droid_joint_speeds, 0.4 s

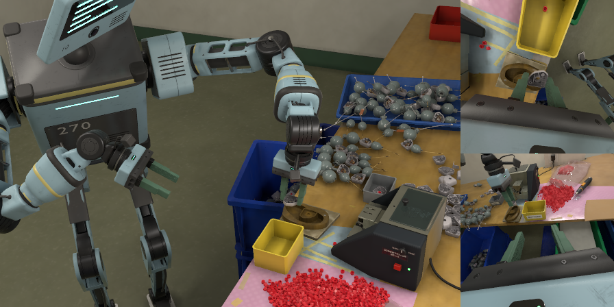R joints 90 10 -61 114 -144 67 30, 497 140 203, 48 73 -48, 84 -55 0, 55. L joints -36 123 54 79 113 -79 -28, 549 441 109, -8 -12 -99, -66 -73 14, 35. Torso joints 340. Camera 1699 -27 1075, -80 22 -55, 31 95 -7

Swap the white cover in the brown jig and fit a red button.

[-0.10, 0.43, 0.16, 0.51, 0.17, 0.10, 0.03, 0.50, 0.00, -0.21, -0.15, 0.15, -0.36, 0.26, -0.11, 0.78, 0.000]
